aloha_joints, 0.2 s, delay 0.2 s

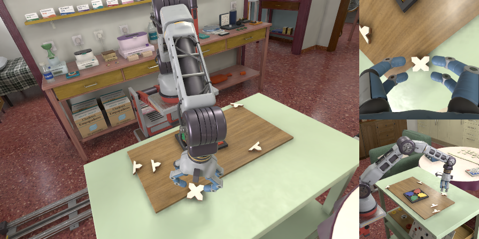R joints 19 48 75 -5 70 -67, 886 -222 53, -25 -1 -97, 62 77 -17, 48, tips 18 -32 131, 18 31 131, -18 32 131, -18 -32 131. Torso joints 335. Base. Camera 1244 -395 557, -76 32 -57, 46 88 -12
[0.329, 0.838, 1.313, -0.094, 1.226, -1.163, 0.38, 0.018, -0.032, 0.131, 0.018, 0.031, 0.131, -0.018, 0.032, 0.131, -0.018, -0.032, 0.131, 0.335, 0.000, 0.000, 0.000]

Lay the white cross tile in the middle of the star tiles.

[0.331, 0.880, 1.252, -0.100, 1.251, -1.171, 0.38, 0.018, -0.032, 0.131, 0.018, 0.031, 0.131, -0.018, 0.031, 0.131, -0.018, -0.031, 0.131, 0.336, 0.000, 0.000, 0.000]
